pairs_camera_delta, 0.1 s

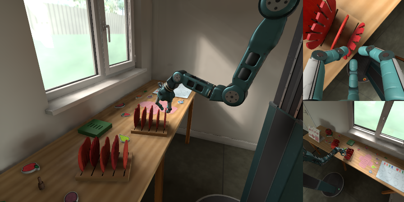R 87 45 1018, 5 74 67, 99 7 -15, 25, tips 0 -21 153, 18 11 152, -18 10 152. Base. Camera 1353, 1 -92 -38

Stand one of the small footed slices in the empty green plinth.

position x=+0 y=+8 z=-1 rotation rx=+0.1 ry=-0.2 rz=+0.5 grip=+1 thumb thumb_x=+0 thumb_y=+0 thumb_z=-1 index index_x=+0 index_y=+0 index_z=+0 middle middle_x=+0 middle_y=+0 middle_z=+0
